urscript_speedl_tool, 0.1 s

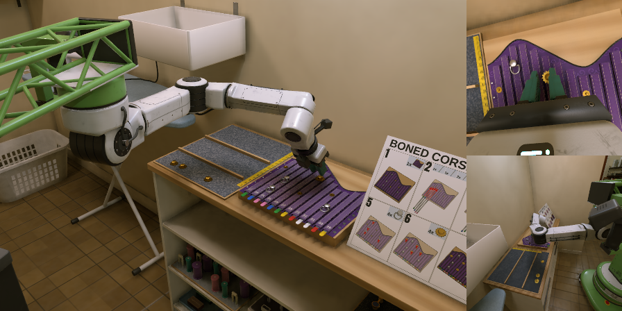R 241 676 1134, 38 83 40, 71 0 -70, 22. Base. Camera 752, -1 48 88, 100 3 0

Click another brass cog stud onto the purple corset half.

speedl(in_tool([-0.118, -0.172, -0.071, -0.01, -0.35, -0.01]), a=5)
rq_move(164)
set_base([0.000, 0.000, 0.00])
